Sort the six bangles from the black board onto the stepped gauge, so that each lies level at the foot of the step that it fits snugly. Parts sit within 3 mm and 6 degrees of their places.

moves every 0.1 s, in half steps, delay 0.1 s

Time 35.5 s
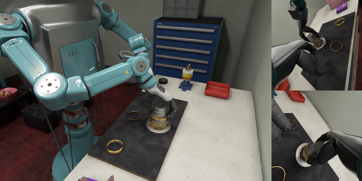C531 R526618401492600501599508485063t515507625i521585626m504584626e440576371 L513614439500600500455500590070t515496624i521411625m504410625e513589529

R496510501498500488500
R498512501499500493500
R500516500t499505500i499496500
R500516500
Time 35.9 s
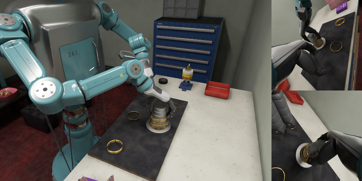C531 R525620401500600500599500485063t515507625i521585626m504584626e436579370 L513614439500600500455500590070t515496624i521411625m504410625e513589529

R500510500
R500504500
hold
hold
Rt500502500i500498500m500499500
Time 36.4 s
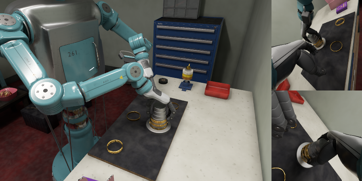C531 R525622401500600500599500485064t515506624i521585626m504584626e436580371 L513614439500600500455500590070t515496624i521411625m504410625e513589529

Rt501500500i501500500m500499500
Rt500499500i500501500m500501500
Rt500498500i500502500m500502500
Rt500498500i499503500m500503500
Rt500497500i500503500m500504500
Ri500504500m500505500
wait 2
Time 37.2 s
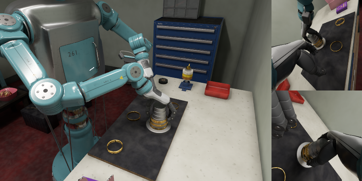C531 R525622401500600500599500485071t515503624i521589626m504590626e436580371 L513614439500600500455500590070t515496624i521411625m504410625e513589529

hold
R500488500 L495506494
R500468500 L486514480
R502440499500502500500e513470487 L475524463
R502412499e519456485 L464534444
